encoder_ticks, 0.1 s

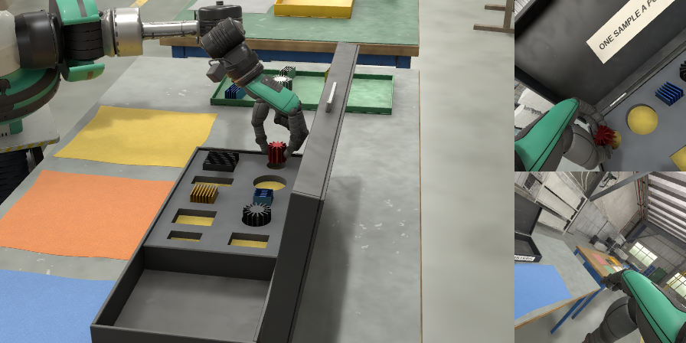R joints 20 111 42 125 87 -68 53, 498 -250 316, 43 0 -90, 90 0 43, 96, tips 15 -12 123, 21 106 124, 4 106 125, -13 107 122, -28 104 102. L joints 109 75 -78 100 56 -92 72, 576 460 84, 0 0 -100, -62 -79 0, 27, tips 15 -24 124, 24 -66 126, 7 -66 125, -10 -43 56, -22 -42 51. Torso joints 118. Base. Camera 1809 -104 719, -82 35 -45, 39 92 -1
2276,3309,2522,3474,3038,1276,2647,96,15,-12,123,21,106,124,4,106,125,-13,107,122,-28,104,102,3283,2906,1161,3190,2690,996,2870,27,15,-24,124,24,-66,126,7,-66,125,-10,-43,56,-22,-42,51,118,0,0,2048

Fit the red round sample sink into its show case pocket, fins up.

2276,3309,2522,3474,3038,1276,2647,96,15,-12,123,21,106,124,4,106,125,-13,107,122,-28,104,102,3279,2909,1161,3196,2688,1001,2876,12,17,-36,122,23,-59,124,7,-62,123,-10,-43,56,-21,-41,52,118,0,0,2048
